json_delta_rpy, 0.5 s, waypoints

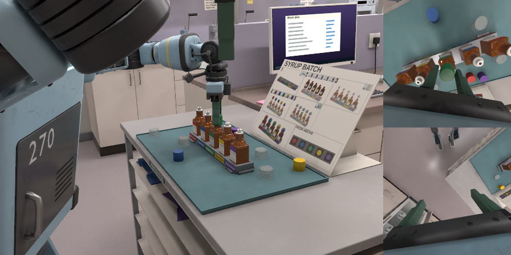R 426 -75 401, 0 0 -100, 0 100 0, 110. L 394 471 125, 0 -1 -100, 10 99 -1, 40. Base. Camera 424 -631 457, -10 95 -31, 100 9 -5

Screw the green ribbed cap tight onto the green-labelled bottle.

{"right": {"position": {"x": -0.1, "y": -0.1, "z": 0.0}}, "left": {"position": {"x": -0.2, "y": -0.1, "z": 0.1}, "rotation": {"roll": 0.2, "pitch": -0.1, "yaw": 32.7}}, "base": {"forward": 0.0, "left": -0.1, "turn_left": 0.0}}
